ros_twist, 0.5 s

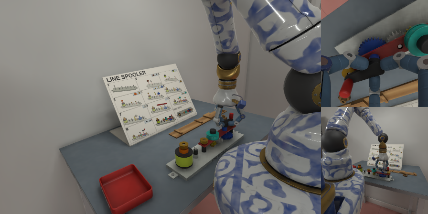R 244 -254 866, 1 0 -100, 99 12 1, 21, tips 0 -18 131, 15 9 130, -17 10 131. Base. Camera 178 395 1185, 43 -83 -35, -90 -43 -8

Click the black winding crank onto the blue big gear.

twist: {linear: {x: 0.000, y: 0.000, z: -0.019}, angular: {x: 0.00, y: 0.00, z: 0.00}}
gripper: {position: 0.006}
thumb: {thumb_x: 0.000, thumb_y: 0.009, thumb_z: -0.005}
index: {index_x: -0.015, index_y: -0.006, index_z: -0.012}
middle: {middle_x: 0.016, middle_y: -0.011, middle_z: -0.016}
cmd_vel: {linear: {x: 0.000, y: 0.000}, angular: {z: 0.000}}
